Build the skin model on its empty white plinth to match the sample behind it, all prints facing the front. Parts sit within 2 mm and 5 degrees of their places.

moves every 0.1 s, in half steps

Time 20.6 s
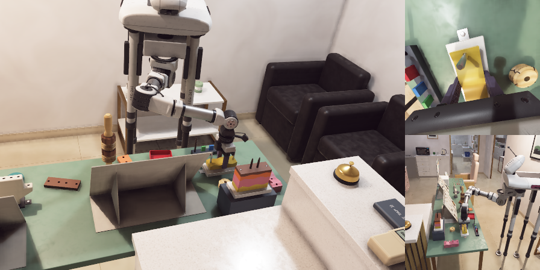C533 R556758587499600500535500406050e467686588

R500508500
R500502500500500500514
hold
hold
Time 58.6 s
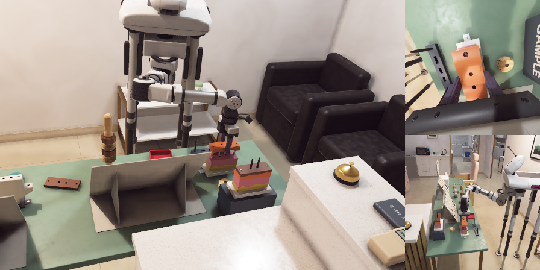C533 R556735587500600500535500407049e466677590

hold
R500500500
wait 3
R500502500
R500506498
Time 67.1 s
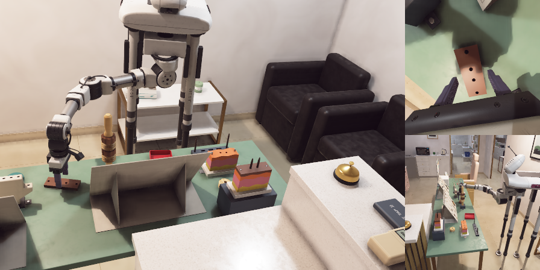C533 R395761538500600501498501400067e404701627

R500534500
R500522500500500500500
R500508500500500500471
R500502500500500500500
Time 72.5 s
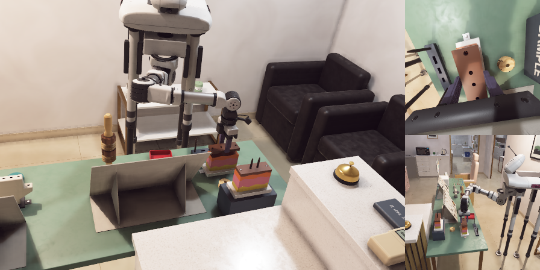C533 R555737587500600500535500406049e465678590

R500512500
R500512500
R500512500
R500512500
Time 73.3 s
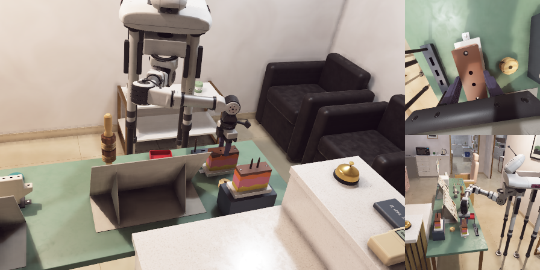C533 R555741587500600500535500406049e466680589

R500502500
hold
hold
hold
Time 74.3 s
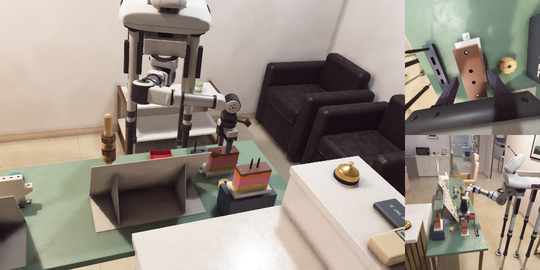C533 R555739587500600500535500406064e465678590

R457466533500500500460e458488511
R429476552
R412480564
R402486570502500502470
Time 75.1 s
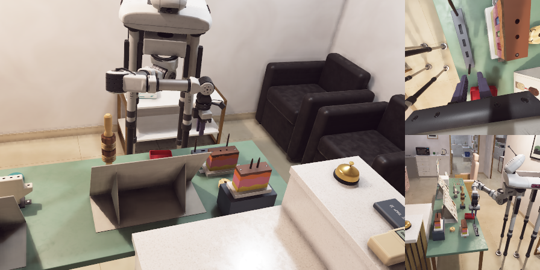C533 R527733608500600500535500406022e438676600

R488524510
R498516502
hold
hold
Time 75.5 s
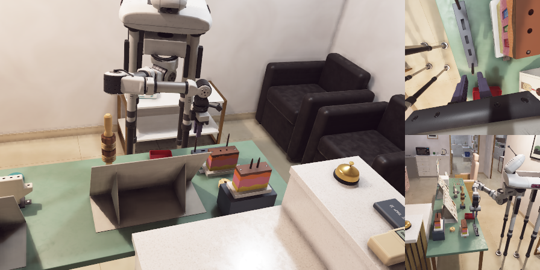C533 R525737609500600500535500406022e436678600

hold
R500492500
R500488500
R500506500
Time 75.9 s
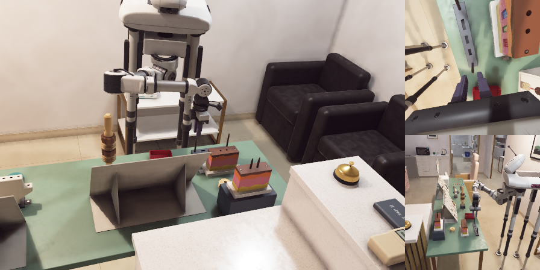C533 R525735609500600500535500406022e436677600

R500532500
R500558500
R500566498
R502554500
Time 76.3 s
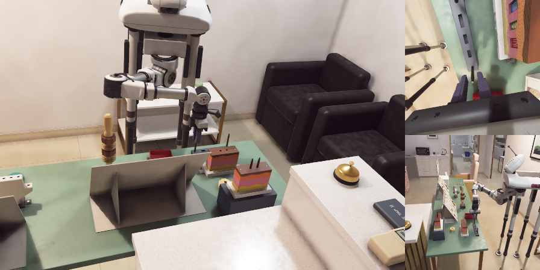C533 R525745609500600500535501406022e436681599

R500534500
R500516500
R500508500500500500478
hold
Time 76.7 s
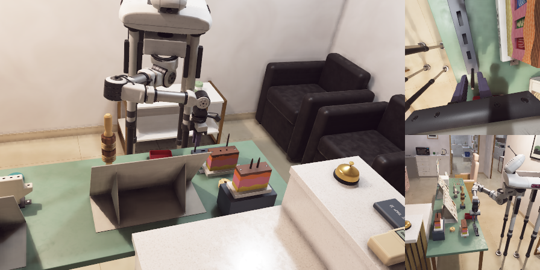C533 R525750609500600500535501406022e437683598

hold
hold
hold
hold
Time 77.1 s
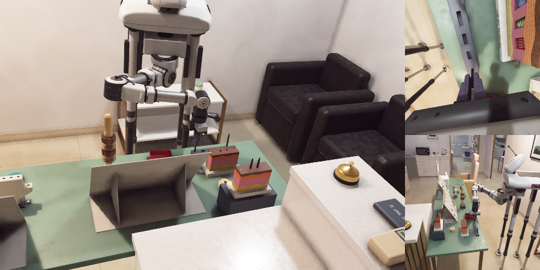C533 R526750609500600501535501406007e437683598

hold
hold
R500470500
R504440496
R522412481
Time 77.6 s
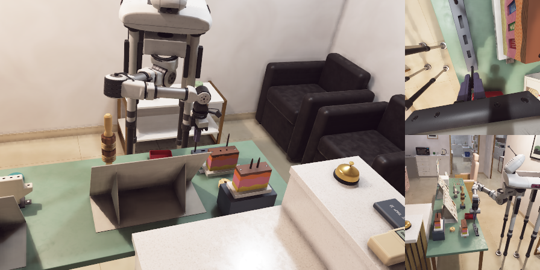C533 R526742609500600500535500406007e437681599

R543402463
R565406444
R576420434
R582438430
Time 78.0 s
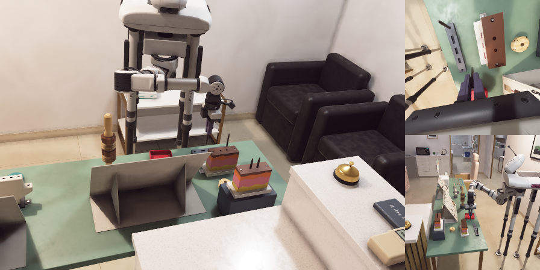C533 R539724597499600501535501406007e448672596

R580452430
R567474440
R551496455
R529514473
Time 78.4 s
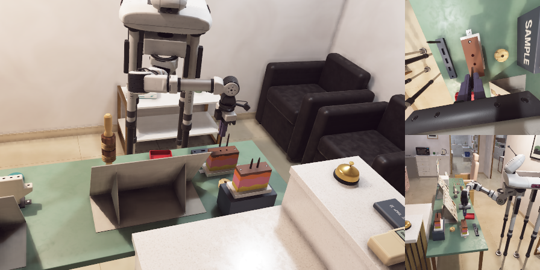C533 R551720587499600501535501406007e462670593

R512522490
R502516498
R498508500
hold
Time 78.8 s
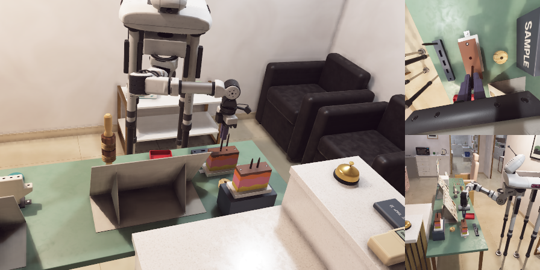C533 R552723586499600501535501406007e463671592

R500502500
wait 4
R500502500
R500504500
R500508500
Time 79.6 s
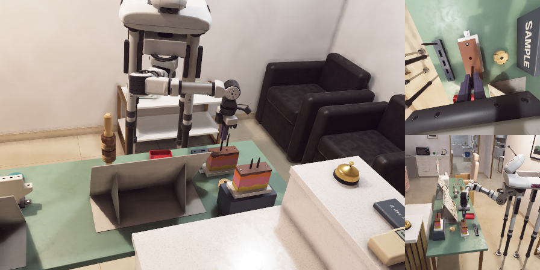C533 R552723586499600501535501406007e463672592

R500510500
R500512500
R500512500
hold
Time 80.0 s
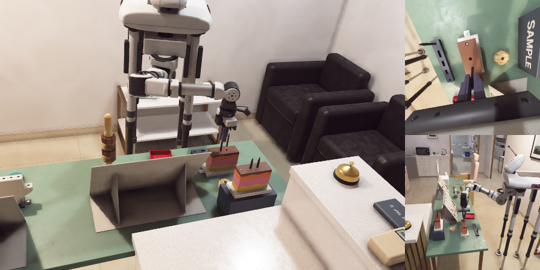C533 R552726586499600501535501406007e463673591

hold
R500500500
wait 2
R500512500
R500532500
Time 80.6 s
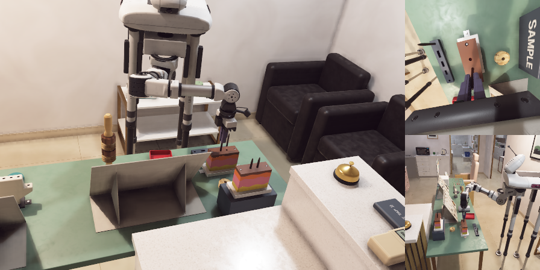C533 R552728586499600501535501406007e463673591

R500546500
R500550500
R500540500
R500528500e500520496
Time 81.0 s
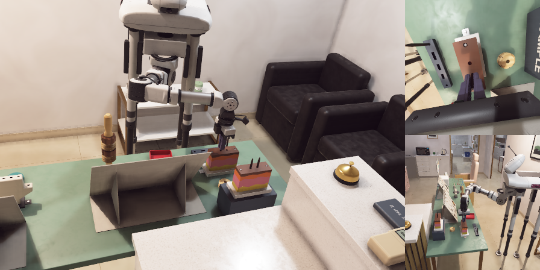C533 R552736586499600501535501406007e463677590

R500514500
R500508500500500500512
hold
hold
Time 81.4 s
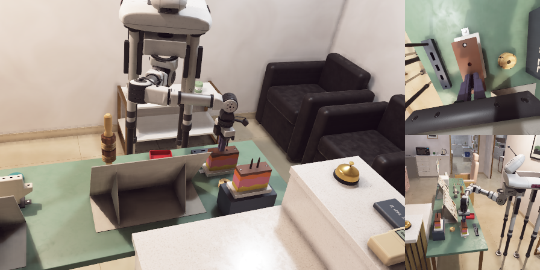C533 R552738586499600501535501406007e463679590

hold
hold
hold
hold
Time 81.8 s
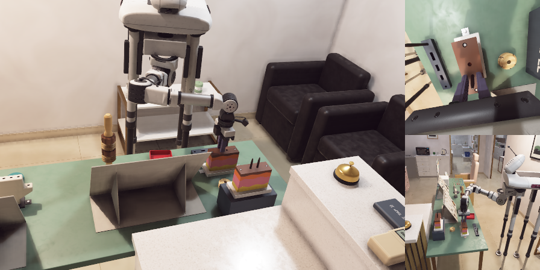C533 R552738586499600501535501406019e463679590

hold
R500472500500500500503
R500444500
R500430500
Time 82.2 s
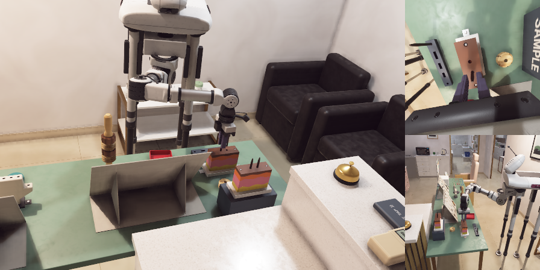C533 R552731586499600501535501406021e463677591

R502440506
R509460528
R519480558
R528498591
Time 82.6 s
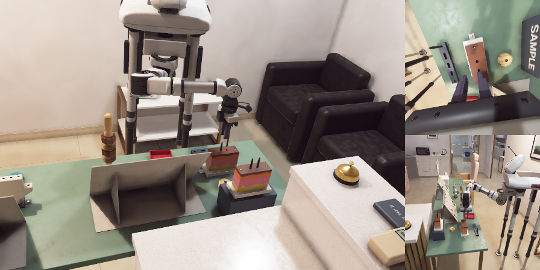C533 R555724593499600500535501406022e465672592

R535510615
R537520623
R537530619
R528542595
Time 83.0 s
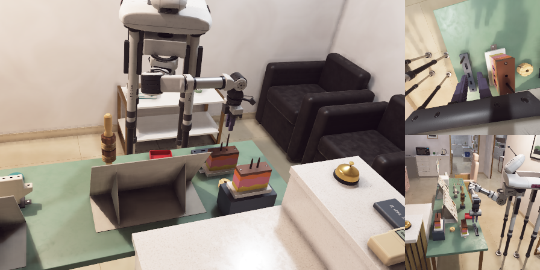C533 R562728617499600500535500406022e475669591

R520550568
R511544534
R504534514
R500518502
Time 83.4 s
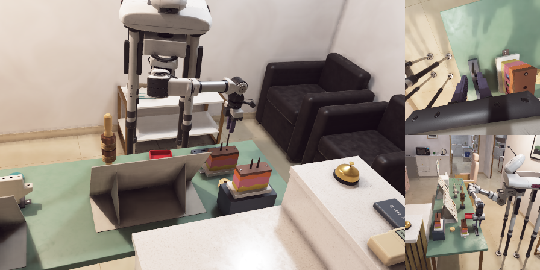C533 R564736624499600500535500406022e481671590

hold
R500502498
hold
hold
hold
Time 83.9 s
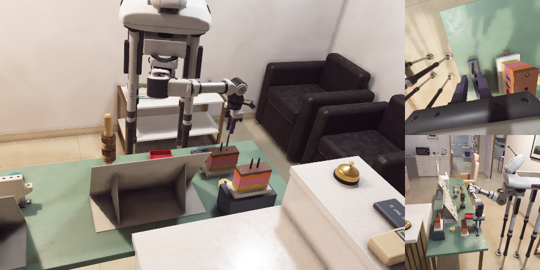C533 R564737623499600500535500406022e481672590

R500490500
R500486500
R500504500
R500534498
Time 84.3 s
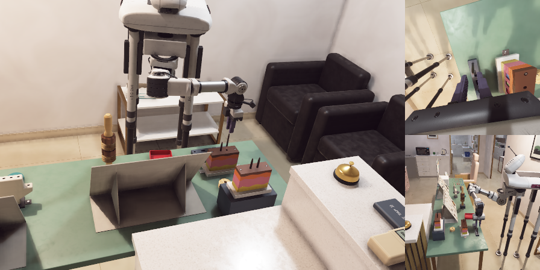C533 R564737623499600500535500406022e481671590

R500558498
R500566500
R500554502
R500536500
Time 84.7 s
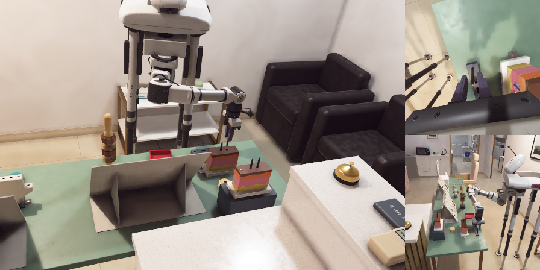C533 R564748623499600500535501406022e482677589

R500516500
R500506500500500500478
hold
hold
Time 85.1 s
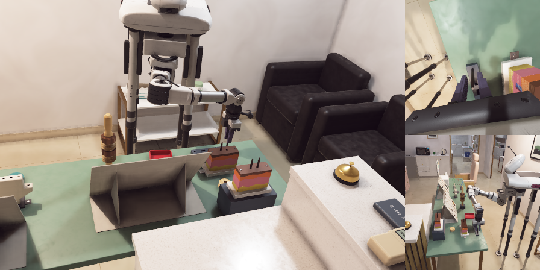C533 R564750623499600500535501406021e482678589

hold
hold
hold
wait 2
R500472498
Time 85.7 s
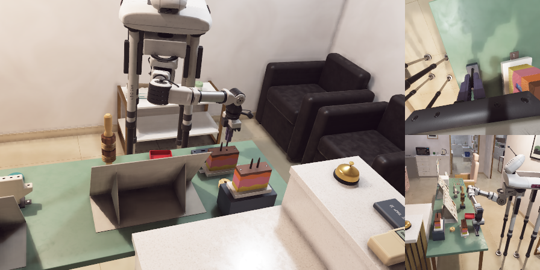C533 R564750623499600500535501406007e482678589

R500440494
R497410472
R493402444
R488408416e458478507
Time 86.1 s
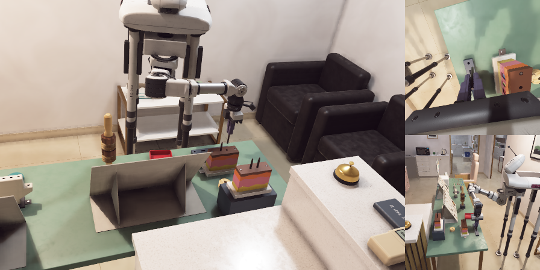C533 R564737620500600500535500406007e478671591

R486422400
R485438392
R485450394
R486474412
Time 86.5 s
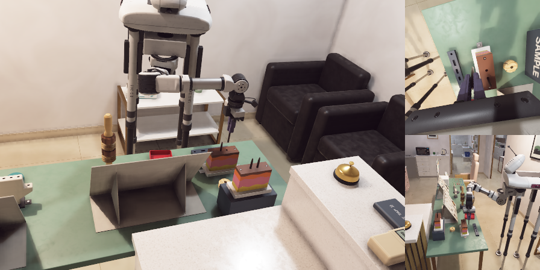C533 R560721597499600501535501406007e471669591

R490494434
R495514462
R498520484
R500518498
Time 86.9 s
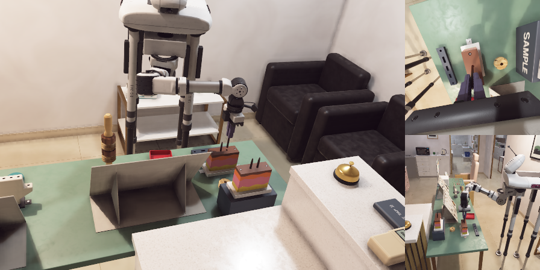C533 R559722588499600501535501406007e470671591

R500508500
hold
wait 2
R500502500
R500504500
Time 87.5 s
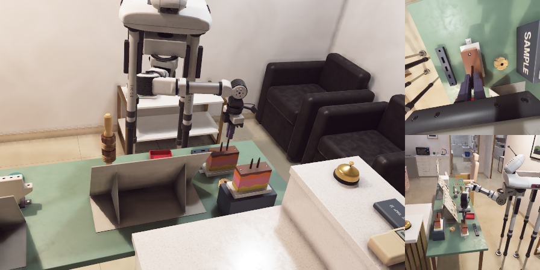C533 R559723588499600501535501406007e470671591

R500510500
R500512500
R500512502
R500510502
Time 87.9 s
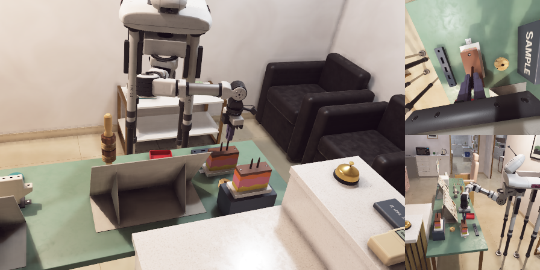C533 R559725588499600501535501406007e470672591

R500508500
hold
hold
hold
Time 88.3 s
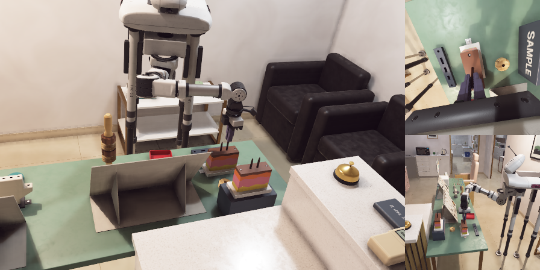C533 R559726588499600501535501406007e470673591

R500520500
R500538500
R500550500
R500546500
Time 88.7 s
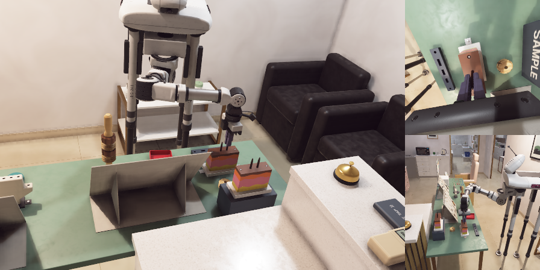C533 R559733588499600501535501406007e470675590

R500536500
R500522500
R500510500
R500504500500500500512
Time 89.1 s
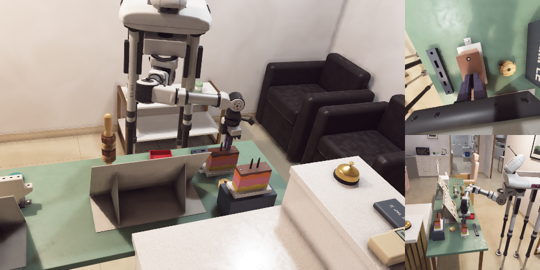C533 R559737589499600501535501406007e469678589

R500502500
hold
hold
hold
hold
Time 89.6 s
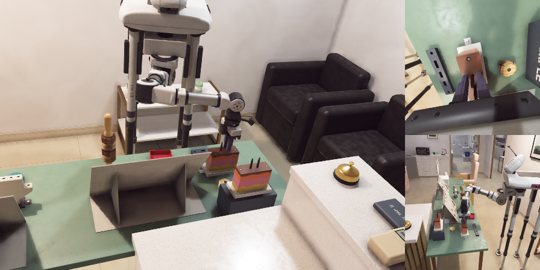C533 R559738589499600501535501406019e470678589

hold
R500474500
R500448500500500500540
R500434500498500500540
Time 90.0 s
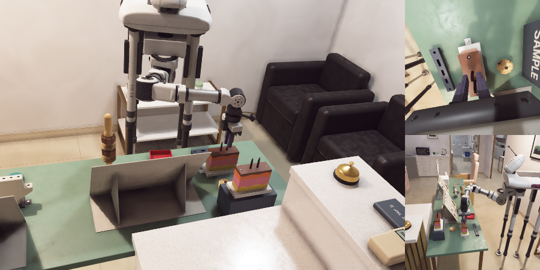C533 R559733588499600501535501406019e470676590

R496442502500500500540
R486458510500492500540
R469474523500484500540
R443490541500470500540
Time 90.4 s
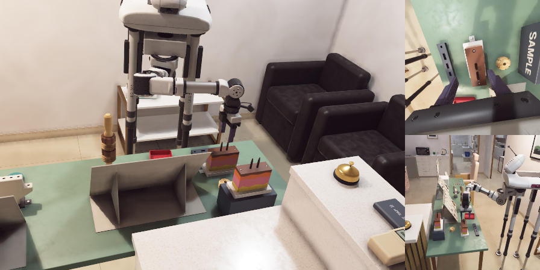C533 R555723592499600500542500409074e467671591

R419500558500458500540
R404508570500450500528
R400512574500448502500
R402514570502450502500
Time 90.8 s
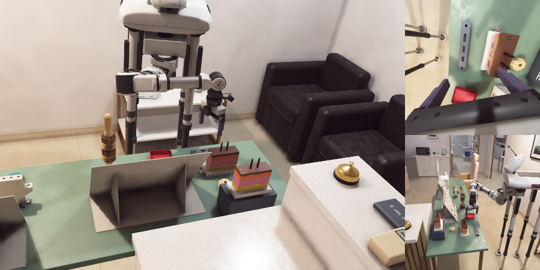C533 R536725605500600499570500429109e450674595

R410516564502452502500
R425520554502460500500e433540524
R443520543502470500500e450536519
R463520529502480502500
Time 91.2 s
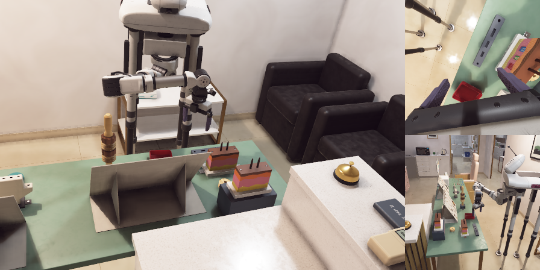C533 R522728615500600500586500448109e435681600

R478518517500488502500
R492514506
hold
R500502500
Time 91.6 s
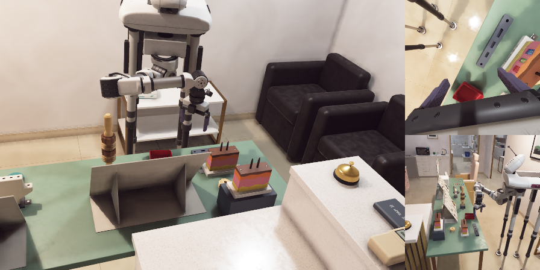C533 R521730617500600500587500451109e433683601

hold
hold
hold
hold
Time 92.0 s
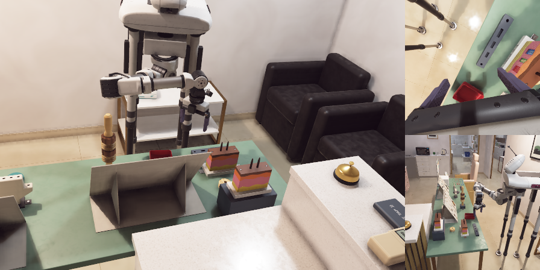C533 R520731617499600500587500451109e433683601

hold
hold
hold
hold
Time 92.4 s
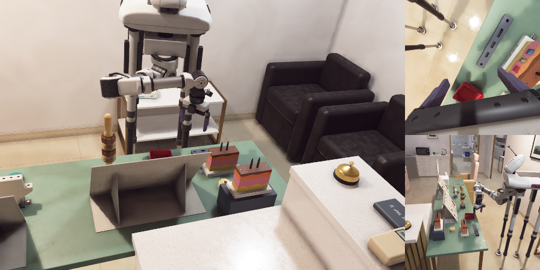C533 R521731617499600500587500451109e433683601

done
